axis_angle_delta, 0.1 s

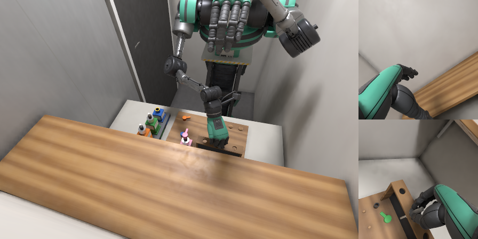R 564 51 177, 0 0 -100, 87 50 0, 5, tips 15 36 125, 24 57 126, 7 54 125, -10 40 66, -22 39 60. L 582 2 624, 50 0 -87, -87 0 -50, 96, tips 15 12 123, 21 -106 124, 4 -106 125, -13 -107 122, -28 -104 102. Base. Camera 980 46 855, -57 -23 -78, -28 96 -8

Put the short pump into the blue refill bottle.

right position: -0.1 0.0 0.2; rotation: -0.45 0.89 -0.02 0.1; gripper: 0.0; thumb: 0.0 0.9 -0.2; index: -0.1 -0.5 -0.1; middle: 0.0 0.0 -0.1; ring: 0.0 0.0 -0.2; little: 0.1 0.0 -0.3
left thumb: 0.0 0.0 0.0
